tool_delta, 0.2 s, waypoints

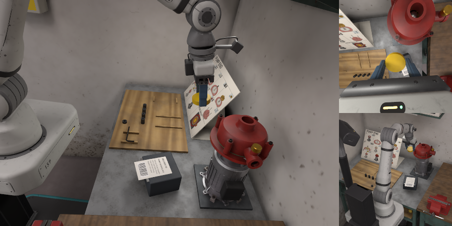R 127 302 522, 18 98 1, 1 1 -100, 54. Base. Camera 637, 6 58 81, 99 -11 0

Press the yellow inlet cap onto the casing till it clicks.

R582551495500501500490 B500500500
